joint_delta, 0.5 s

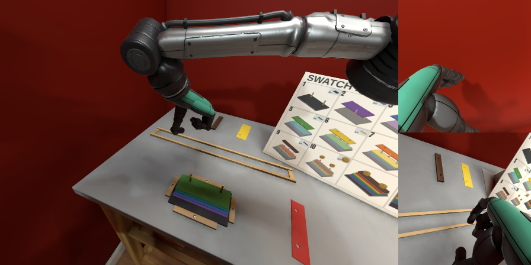R joints 152 25 -115 100 100 -108 140, 543 -135 95, 3 -1 -100, 23 -97 1, 27, tips 16 17 107, 16 76 107, 6 43 74, -10 40 66, -22 39 60. L joints 123 127 -8 129 125 -94 110, 238 329 386, 80 -49 -36, -48 -87 10, 96, tips 15 12 123, 21 -106 124, 4 -106 125, -13 -107 122, -28 -104 102. Torso joints 77. Base. Head -20 14. Camera 257 -32 307, 75 -33 -57, -32 -94 13

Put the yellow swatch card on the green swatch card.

R497570427375504444519501t500500500i499500500m500500500r500500500l501500500 L499500501499500500500500 E501500
